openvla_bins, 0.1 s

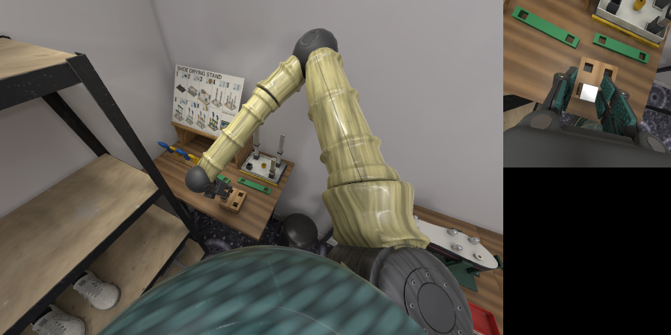R -128 100 751, 16 27 95, 93 28 -24, 42. Base. Head -25 48. Camera 754, 0 -67 -74

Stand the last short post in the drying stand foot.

128 128 128 128 128 128 95 128 128 128 128 128
